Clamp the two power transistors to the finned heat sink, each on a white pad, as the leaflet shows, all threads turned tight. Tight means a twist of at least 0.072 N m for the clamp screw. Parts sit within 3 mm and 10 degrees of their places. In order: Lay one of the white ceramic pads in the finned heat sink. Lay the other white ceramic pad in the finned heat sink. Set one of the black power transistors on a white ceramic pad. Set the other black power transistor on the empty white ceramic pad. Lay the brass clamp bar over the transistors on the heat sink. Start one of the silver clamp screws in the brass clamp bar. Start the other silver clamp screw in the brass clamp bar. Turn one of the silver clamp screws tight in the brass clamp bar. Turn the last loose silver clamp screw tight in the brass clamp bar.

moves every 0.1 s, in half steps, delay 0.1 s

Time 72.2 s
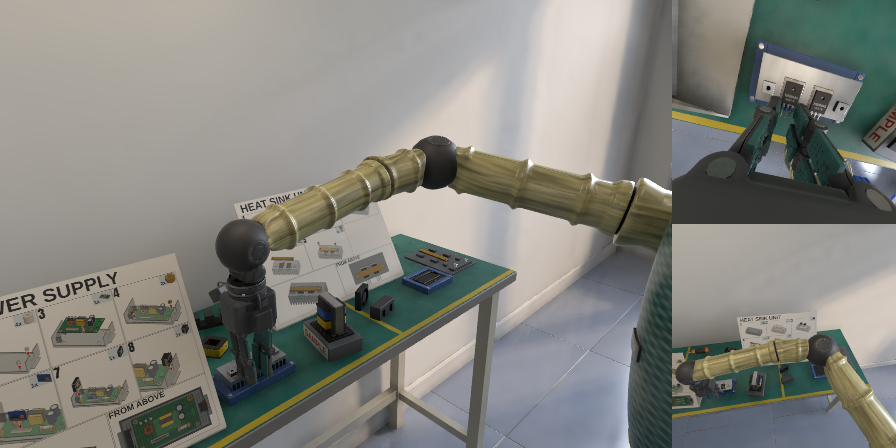C520 R463628420500600500575500566019e555554497

hold
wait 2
R501498498
R501496498
R500492500
R500486500
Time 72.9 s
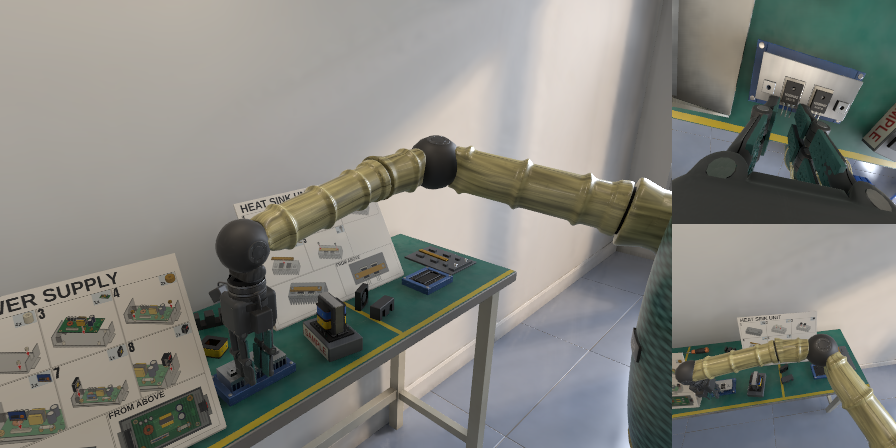C520 R464628420500600500575500566023e555554497

R500480500
R500472500500500500503
R503452503e507480504
R511428510500500498500e513468509
R530418527497500497500e529460532
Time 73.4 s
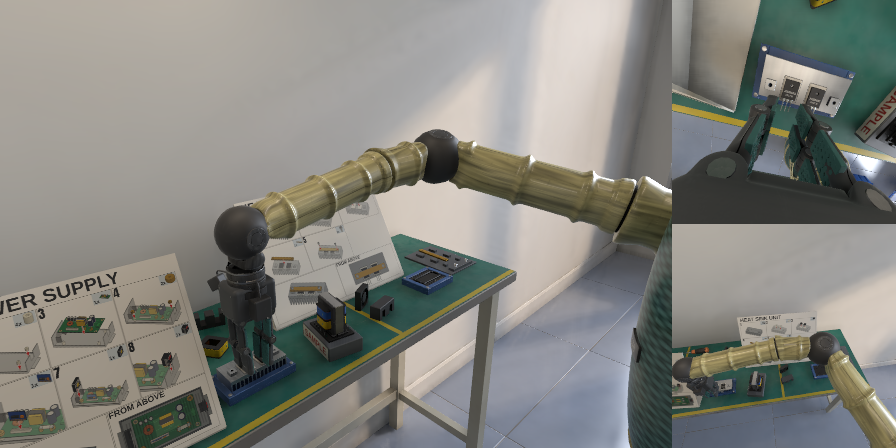C520 R464619421500600500575500566026e556548498

R553422553495500497500e547462562
R570438573495500495500e563474585
R581458584495502495500e571484593
R584474588495502495500e578490594
R587478589494500493500e583494592
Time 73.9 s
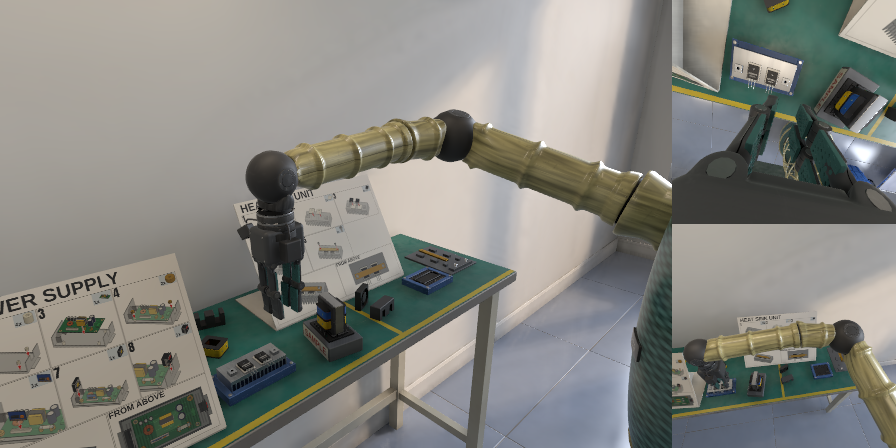C520 R478603435502600496576501565026e569541515

R587478591494500493500e586498587
R587480589494500493500e589502582
R585484592494500493500e592506578
R584486594496500493500e595508573
R582490597496502493500e598510568
